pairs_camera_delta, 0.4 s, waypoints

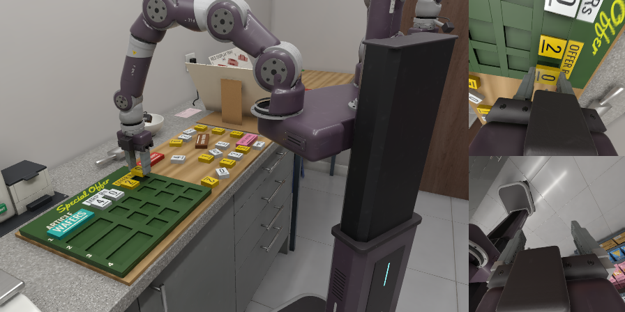R 612 -304 1204, 2 90 44, 85 -25 47, 94. L -293 37 1106, 2 89 45, -89 -18 41, 45. Base. Camera 1493, -2 -90 -44

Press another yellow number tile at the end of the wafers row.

R: position x=+0 y=+0 z=+0 | L: position x=+1 y=+17 z=+8 rotation rx=-0.4 ry=-0.1 rz=+0.2 grip=-10 | base forward=+1 left=+0 turn_left=+0.0
